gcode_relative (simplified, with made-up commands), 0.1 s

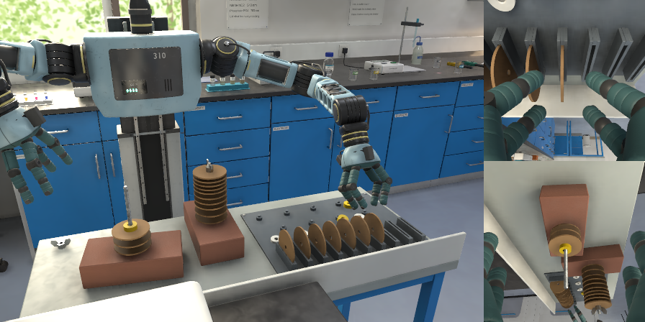R 522 -230 224, 7 37 -93, -99 17 0, 112, tips 19 -66 131, 19 66 131, -19 66 131, -19 -66 131. L 594 437 93, 53 0 -85, 0 100 0, 36, tips 18 26 131, 19 -26 131, -19 -26 131, -19 26 131. Base. Camera 1255 -88 534, -87 28 -39, 31 95 0

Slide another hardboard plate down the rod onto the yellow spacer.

T2 G91 G1 X0.0 Y0.0 Z0.0 A0.0 B0.0 C0.0 S36.0
